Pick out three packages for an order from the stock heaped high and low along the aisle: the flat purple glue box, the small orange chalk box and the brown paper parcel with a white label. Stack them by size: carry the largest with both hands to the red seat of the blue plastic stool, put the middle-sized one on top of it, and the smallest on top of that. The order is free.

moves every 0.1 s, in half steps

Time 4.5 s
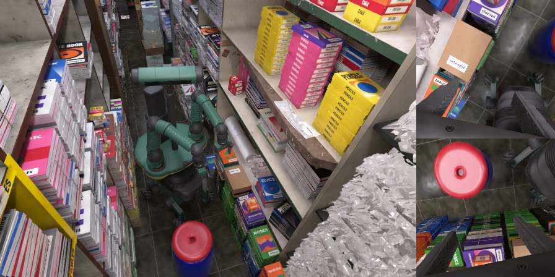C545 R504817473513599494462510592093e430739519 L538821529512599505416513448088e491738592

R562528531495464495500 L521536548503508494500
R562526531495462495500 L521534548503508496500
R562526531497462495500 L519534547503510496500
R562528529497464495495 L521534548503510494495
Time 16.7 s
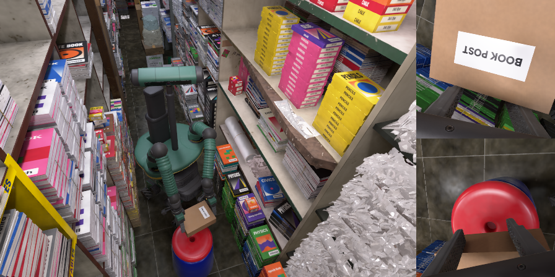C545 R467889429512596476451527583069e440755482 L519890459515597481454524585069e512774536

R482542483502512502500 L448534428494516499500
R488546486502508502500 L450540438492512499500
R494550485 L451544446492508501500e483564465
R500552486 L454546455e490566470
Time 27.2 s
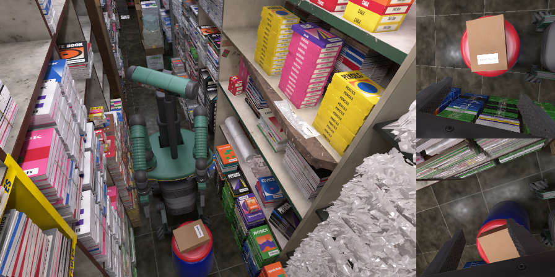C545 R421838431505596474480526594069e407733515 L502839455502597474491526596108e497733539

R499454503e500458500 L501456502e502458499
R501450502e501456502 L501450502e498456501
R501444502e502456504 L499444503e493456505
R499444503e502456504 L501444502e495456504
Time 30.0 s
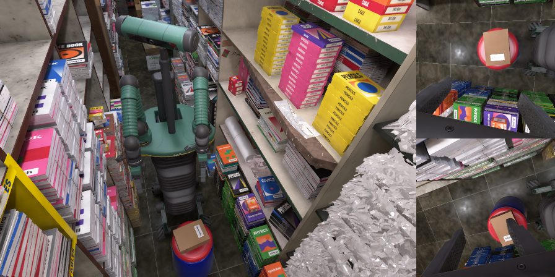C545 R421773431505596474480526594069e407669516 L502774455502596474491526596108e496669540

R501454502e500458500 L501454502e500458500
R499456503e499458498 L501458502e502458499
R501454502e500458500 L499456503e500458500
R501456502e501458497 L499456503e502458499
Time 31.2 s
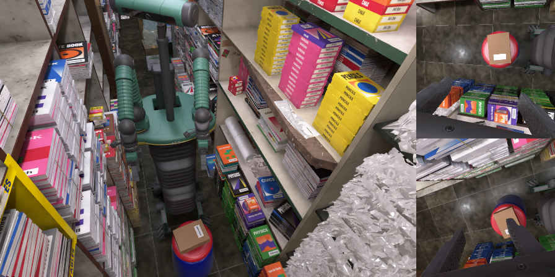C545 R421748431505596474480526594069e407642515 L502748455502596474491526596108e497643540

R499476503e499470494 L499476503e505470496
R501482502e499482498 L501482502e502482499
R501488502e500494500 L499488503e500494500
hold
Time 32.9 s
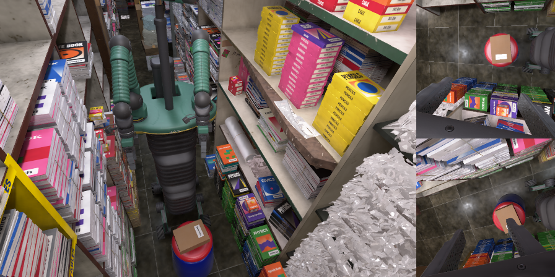C545 R421724431505596474480526594069e407619516 L502725455502596474491526596108e496619540

R501454502e499458498 L501454502e500458500
R501456502e501458497 L499454503e500458500
R499460503e501458497 L500458504e504458498
R499468503e499458492 L500468504e508458492
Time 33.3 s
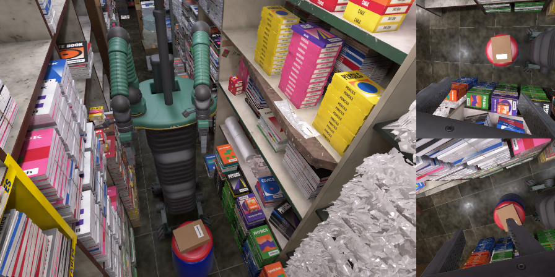C545 R421716431505596474480526594069e407610515 L502716455502596474491526596108e496610540

R501480502e497472493 L501482502e508472492
R501492502
hold
hold
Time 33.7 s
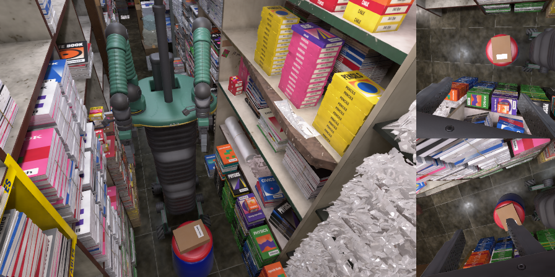C545 R421714431505597474480526594069e407607514 L502714455502597474491526596108e497607539

L500494504
hold
L501494502
L507486497497494499500
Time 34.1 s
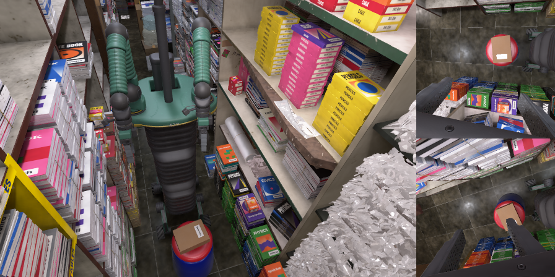C545 R421714431505596474480526594069e407607515 L502714455502596474491526596108e497607539

L515476489495488498500
L523462483493482499500
L530450478490476498500
L537438475488470497500
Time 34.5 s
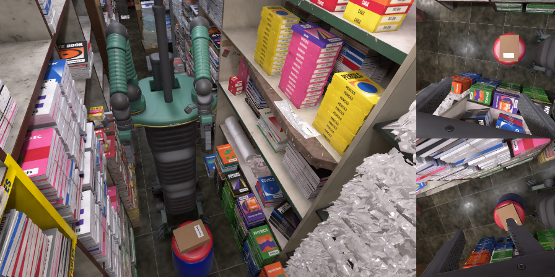C545 R421714431505596474480526594069e407607515 L506707451507595470479531593108e494607541

L543430473485468496500
L550428474484466494500
L553426477486464493500
L556426483488464492500
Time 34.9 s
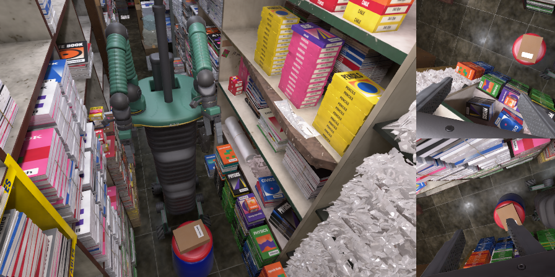C545 R421714431505596474480526594069e407607515 L516692445519591463458542581108e490607544

L559424485488464492500
L561424491487466490500
L562424497486466488500
L562422502488464488500e485502496
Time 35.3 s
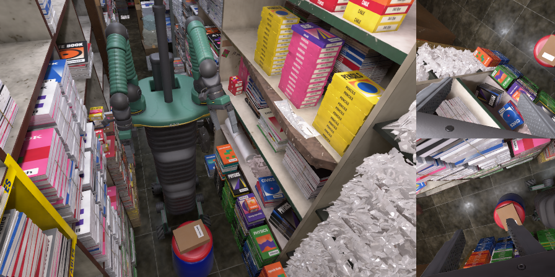C545 R421714431505596474480526594069e407607515 L529677442534586462443551564108e488607544

L561420506490464487500
L562420513490464487500
L564420516490466487500
L564418522492466486500
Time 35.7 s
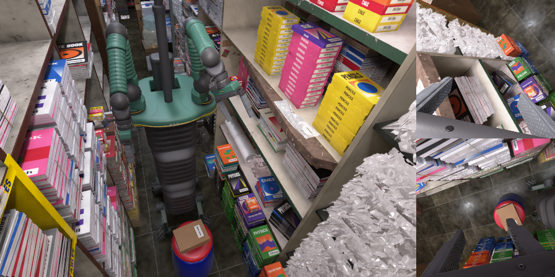C545 R421714431505596474480526594069e407607515 L542660444551579467433561543108e487608542

L562418528494464487500
L558418534494464485500
L556416539494464485500e515498485
L554416544496464485500
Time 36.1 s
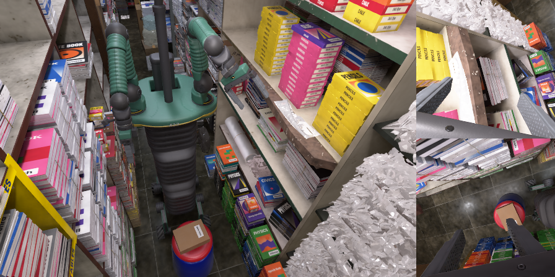C545 R421714431505596474480526594069e407607515 L555643450566572479431569522108e490607539

L549416549497464484500
L544416551499466483500
L543414555499466483500
L541412561500464485500
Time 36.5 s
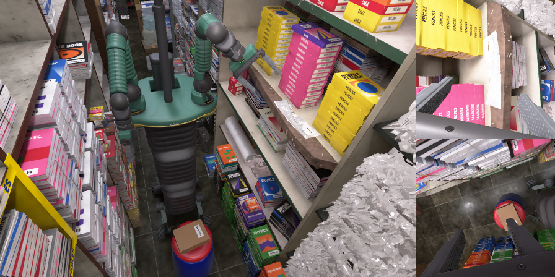C545 R421714431505596474480526594069e407607514 L564625460577564496436577504108e503607537

L536414563502464484500
L529418562504464483500
L519422559504466485500e516514452
L511434550505472487500e493510457
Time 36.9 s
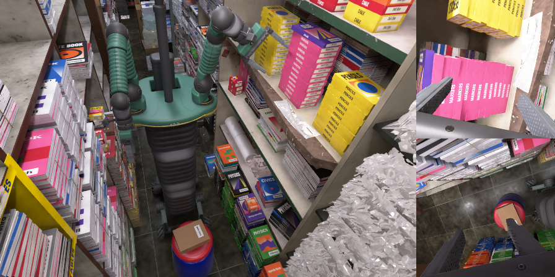C545 R421714431505596474480526594069e407607515 L571607473581556516445583488108e514609529

L504446540504478489500e476506465
L501456532504484489500e475504472
L500464526503488492500e479504476
L501478517502492495500e488504483
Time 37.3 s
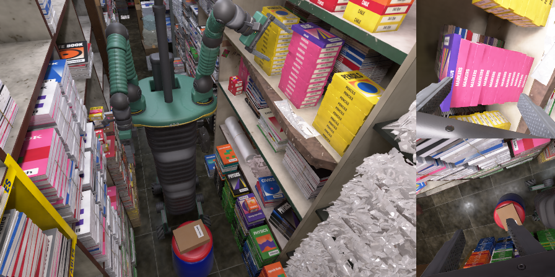C545 R421714431505596474480526594069e407607515 L572599479581551527451586484108e509611522

Le494502492
L502496504
hold
hold
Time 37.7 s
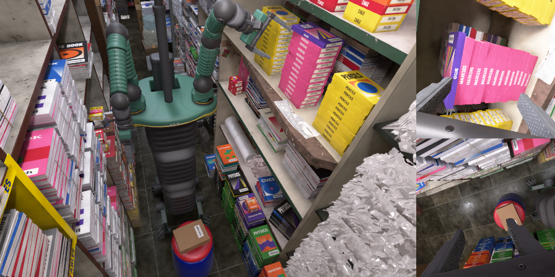C545 R421714431505596474480526594069e407607515 L573597480582550529453587483108e508611521

hold
hold
L498498505
L499498507
hold
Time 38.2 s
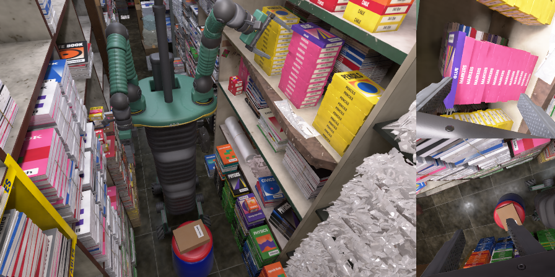C545 R421714431505596474480526594069e407607515 L572597481582550529453587483108e508611522

hold
hold
L510500509
L526502515
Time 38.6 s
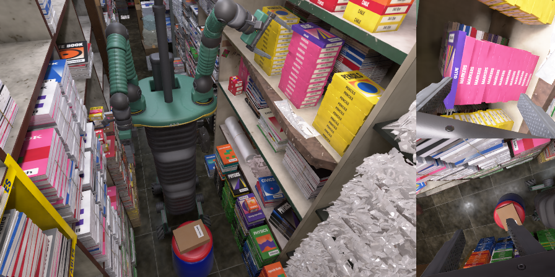C545 R421714431505596474480526594069e407607515 L574598481582550529453587483108e508610523

L542502521500498500500
L556504528
L566508532498498501500
L571508535498496501500
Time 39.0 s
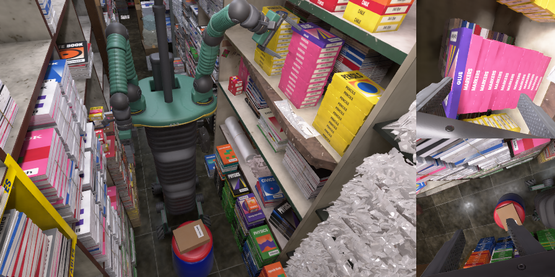C545 R421714431505596474480526594069e407607515 L586599487581550531453586482108e510610526

L569508534
L560508529
L552508524
L544508520
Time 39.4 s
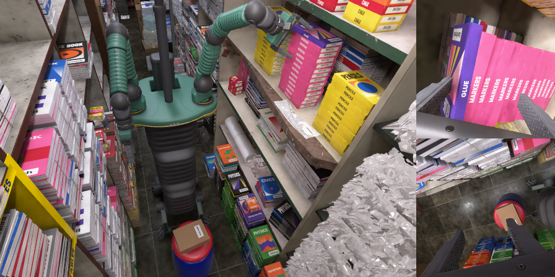C545 R421714431505596474480526594069e407607515 L599602492580551532453586482108e513610528

L531506517
L521502513
L510500509
hold
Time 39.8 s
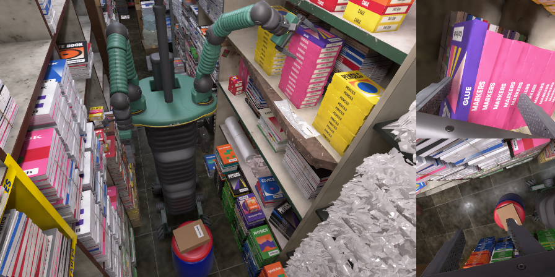C545 R421714431505596474480526594069e407607515 L604603494580550532453586482108e514610529

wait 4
L496496502
hold
hold
hold
L499498503
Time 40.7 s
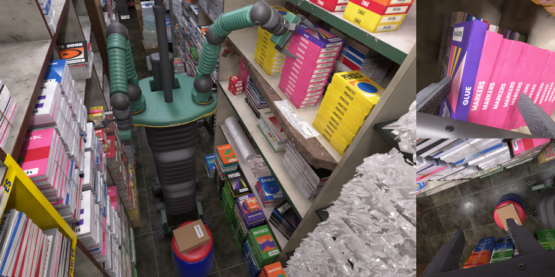C545 R421714431505596474480526594069e407607515 L603603494580550531453586482108e514610529

L504500505
L505502507499498498500
L502504506
L499504503
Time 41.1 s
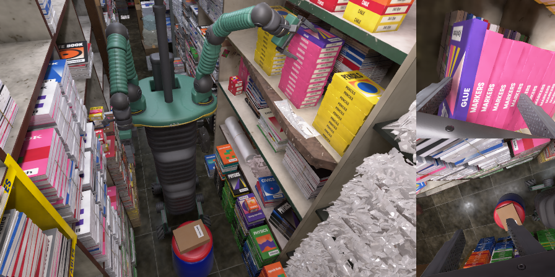C545 R421714431505596474480526594069e407607515 L605604494581550532454587481108e514609529

L497504503
L497506503
L499496503
hold
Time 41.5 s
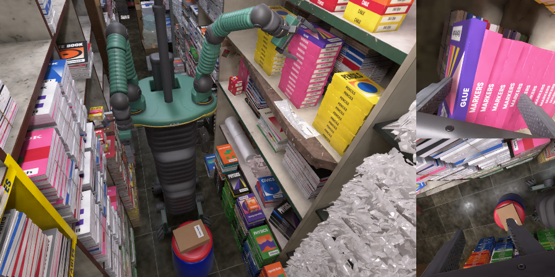C545 R421714431505596474480526594069e407607515 L604604494581549532454587481108e513609530

hold
L497498503
hold
hold
L494498502
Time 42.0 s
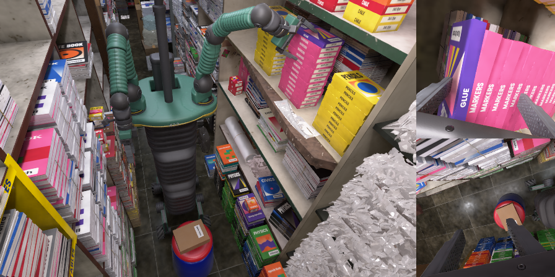C545 R421714431505596474480526594069e407607515 L604604494581550532454587481109e513609529

L492500501500500500500
L486500497
L478500494
L473498492
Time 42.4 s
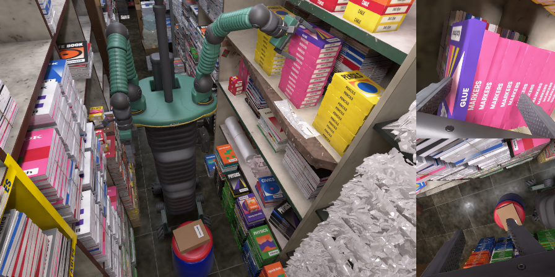C545 R421714431505596474480526594069e407607515 L603604493581549532454587481109e512609530

L470498491
L472500490
L475500493
hold
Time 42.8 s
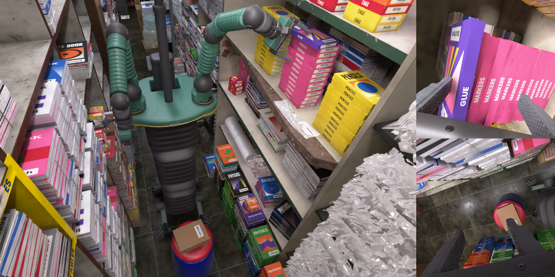C545 R421714431505596474480526594069e407607515 L597604491581549532454587481109e511609530

L494498501500500500500
L499492503502500495500
L500486504505500487491
L502482506509500476500
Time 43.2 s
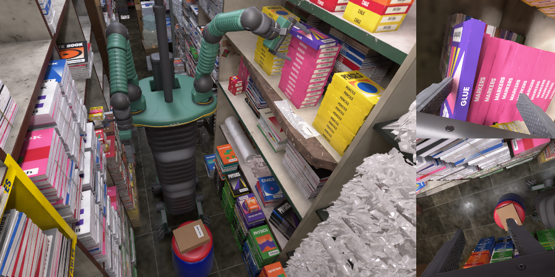C545 R421714431505596474480526594069e407607515 L597603491583545533458589483100e510609531

L502480506513500468480
L502478506514500466500
L502478506514500466500
L502486504508500479500
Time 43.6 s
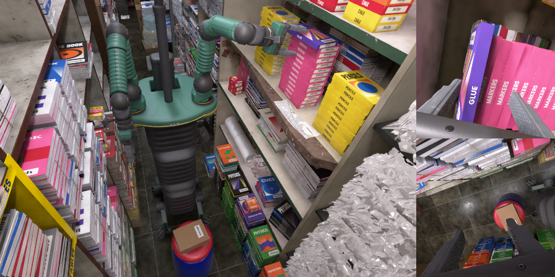C545 R421714431505596474480526594069e407607515 L598600491591521536481598492080e505607535

hold
hold
L497498503500500500500
hold
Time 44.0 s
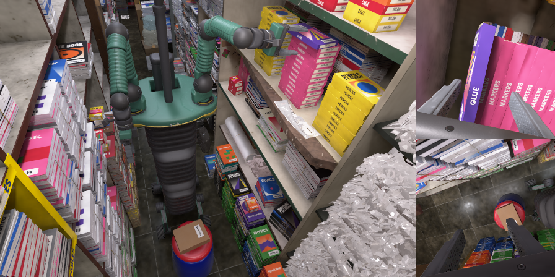C545 R421714431505596474480526594069e407607515 L598599491592517537484599494080e505607536

hold
L502492506502500495488
L507486506504500489469
L509480507506500484500
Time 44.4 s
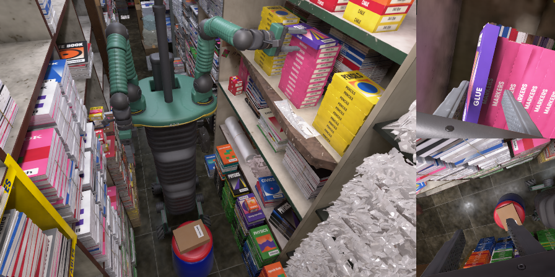C545 R421714431505596474480526594069e407607515 L599598492592512537489599496050e505607536

L510478509507502482484
L508480509506502484500
L503486507503500488475
L501492506
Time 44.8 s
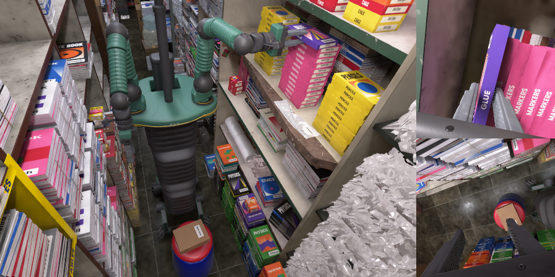C545 R421714431505596474480526594069e407607515 L600595493593501537499600500026e504607537

L499498503501500497500
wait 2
L499498503500500500497
L499498503500500500497
L499498503500500500497
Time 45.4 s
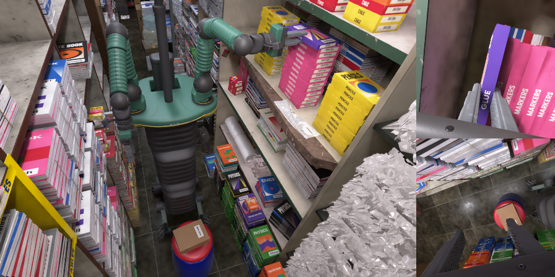C545 R421714431505596474480526594069e407607515 L600595493593500537500600500017e504607538

L499498503500500500497
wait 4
L500500504
hold
hold
L502498504
hold
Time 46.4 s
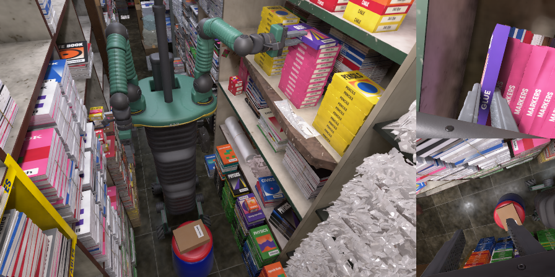C545 R421714431505596474480526594069e407607515 L601595493593499537501600500017e504607538

hold
hold
L490492498500500504500
L477484492497500508500
L457478486495500513500
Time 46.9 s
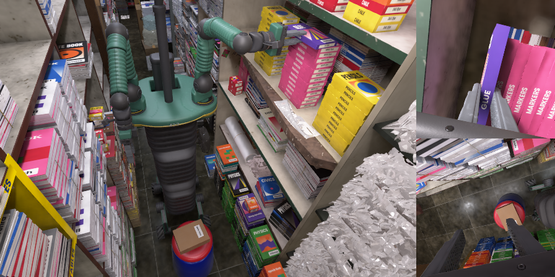C545 R421714431505596474480526594069e407607515 L599594492593503537497600499017e504607537

L442474481494500516500
L431474475493500518500
L426478471492502521500
L431502456491508524500
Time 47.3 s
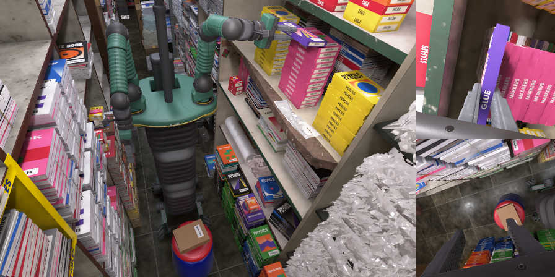C545 R421714431505596474480526594069e407607515 L585590486592519535483598494017e505608532

L441528438492516523497
L455552426494526522500
L464568422495530519500
L468576425497532519500
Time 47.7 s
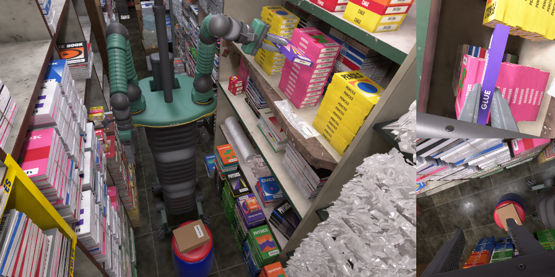C545 R421714431505596474480526594069e407607515 L575600471592535519465594494017e505609529

L464580426497532519500
L459582430496530517500
L454586435498530516500
L452586438500530515500
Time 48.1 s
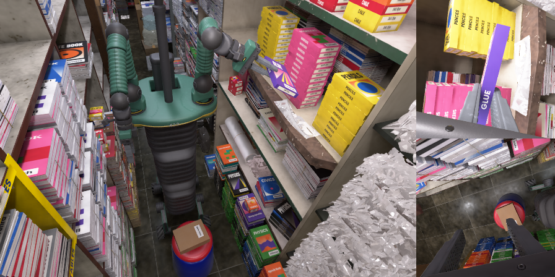C545 R421714431505596474480526594069e407607515 L567618455588547498453589502017e503608532

L449588443500528515500
L449588448502526514500
L447590453502526514500
L447590458501526513500
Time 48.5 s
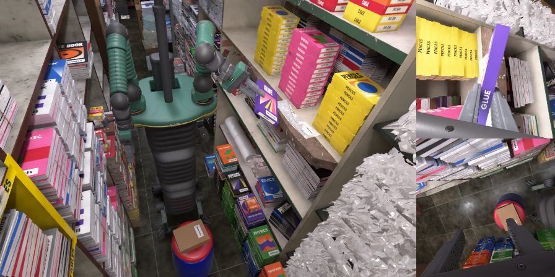C545 R421714431505596474480526594069e407607515 L556638443581556482446583513017e502607533

L447592462503524512500
L444592465505524511500
L443594468502524510500
L444594472502522510500
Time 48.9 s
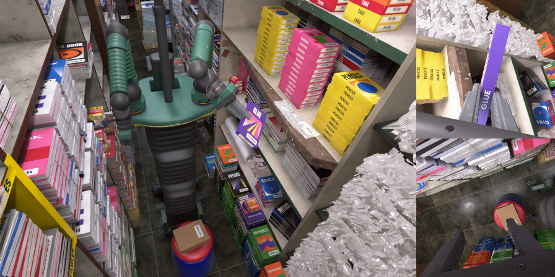C545 R421714431505596474480526594069e407607515 L545658434572562469443579524017e501607533

L446594475504522509500
L445594478504522509500
L446596482503520507500
L447598484505520507500
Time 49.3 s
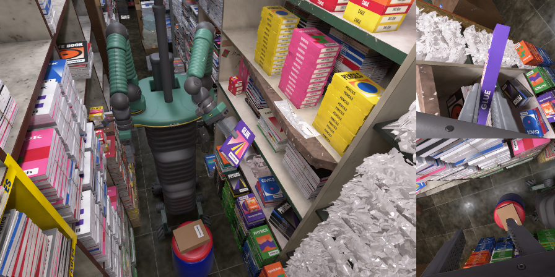C545 R421714431505596474480526594069e407607515 L533680429563567461443574535017e502608529

L448598485505520507500e516510462
L450596489502520506500e517512458
L451598493502518506500
L450600495504518505500
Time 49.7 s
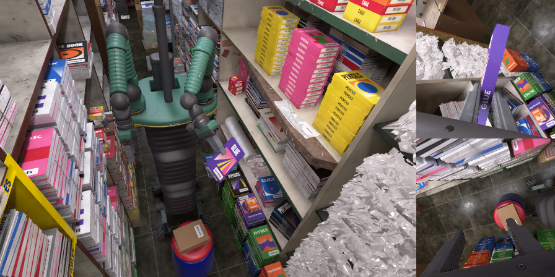C545 R421714431505596474480526594069e407607515 L522701425554570454446571545017e505611520

L450600495504518505497
L451600497502518504500
L454600500502516504500
L455600502503516503500
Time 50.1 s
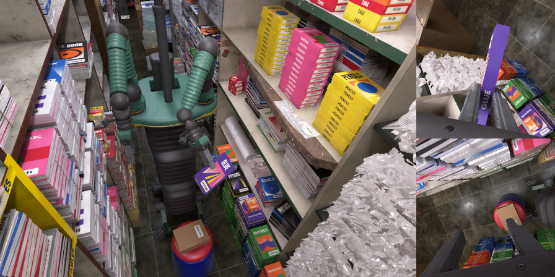C545 R421714431505596474480526594069e407607515 L512724424546573450450569553017e506617506

L458600503503516503500e506552428
L460600502502514504500
L462602503501514502500
L463602505501514502500
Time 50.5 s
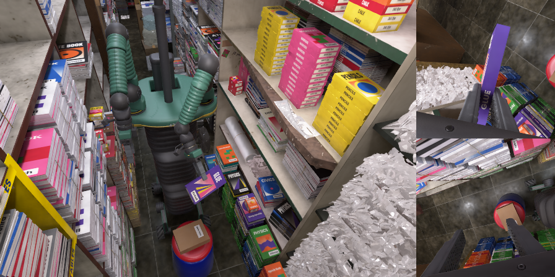C545 R421714431505596474480526594069e407607515 L503746424539575447455566560017e506629491

L464602507501512502500
L465602509501510502500
L466602508503510501500
L468602507500510500500
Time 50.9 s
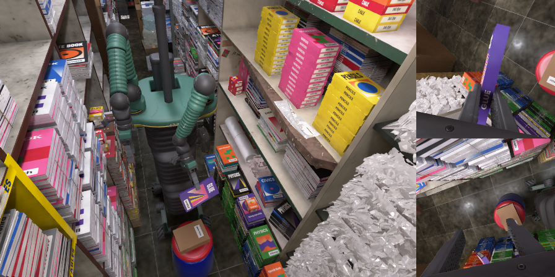C545 R421714431505596474480526594069e407607515 L495769425534576445459565565017e503647477

L472604510500510500500e489600455
L472604510500510500500
L476604510500508500500
L478602509500508500500
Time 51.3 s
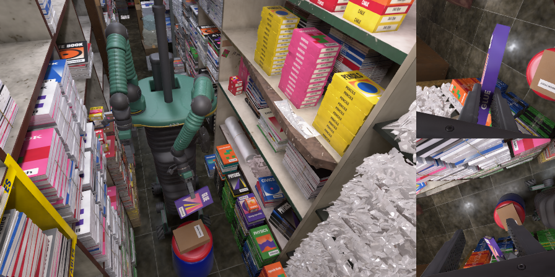C545 R421714431505596474480526594069e407607515 L489793427530577443464564567017e499668469

L478596509500508500500
L482582510
L486568508498504501500
L489548505498504501500
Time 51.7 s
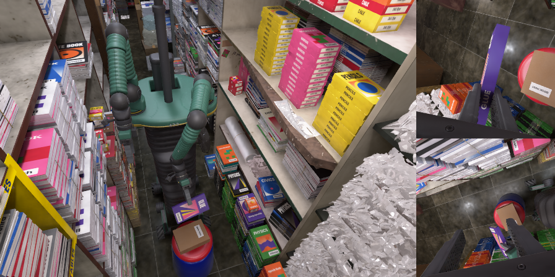C545 R421714431505596474480526594069e407607515 L484812429528577442467564569017e494687468

L495530504
L499512503
hold
hold
hold
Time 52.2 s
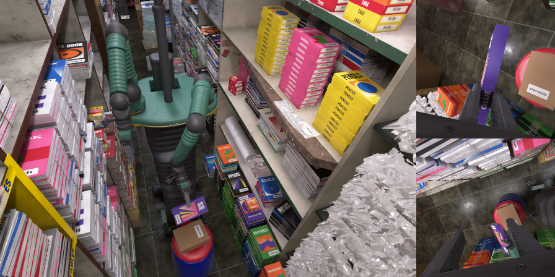C545 R421714431505596474480526594069e407607515 L483816429527577442467564569017e493691468

hold
hold
L503494501
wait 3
R502498504 L502498504
